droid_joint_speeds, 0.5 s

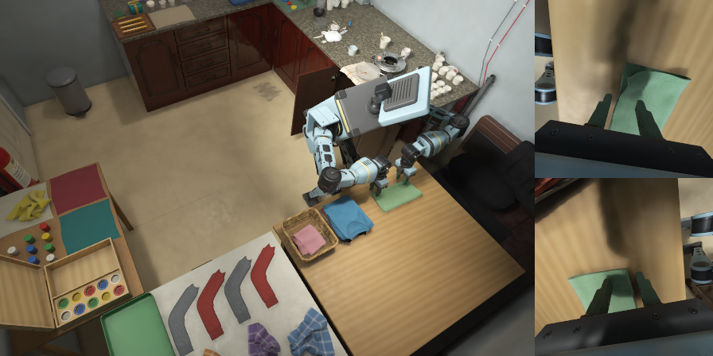R joints 131 32 -98 125 81 -83 5, 433 -97 795, 17 0 -98, -98 2 -17, 42. L joints 132 29 -99 123 82 -83 5, 438 82 798, 18 1 -98, 98 0 18, 42. Torso joints 278. Base. Camera 1038 -1097 2361, -49 27 -83, 45 89 3

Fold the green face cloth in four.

[0.07, 0.00, 0.09, -0.04, 0.18, -0.07, -0.07, 0.62, 0.06, -0.01, 0.09, -0.06, 0.17, -0.08, 0.05, 0.62, 0.000, 0.000, 0.000, 0.000]
